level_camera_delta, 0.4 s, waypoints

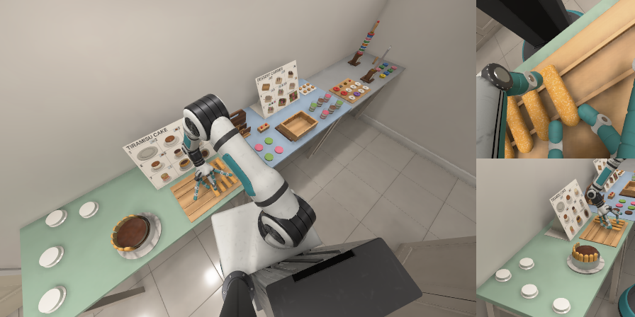R -141 836 352, 39 77 -51, -46 64 62, 56, tips 0 -36 146, 112 -36 129, 21 29 147, -21 29 146, -112 -37 130. Base. Camera 888, 0 84 54, 100 0 0

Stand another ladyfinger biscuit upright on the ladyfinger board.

R501508499500500500496t500503500i499500501m498498499r501499500l500500500 B500500500
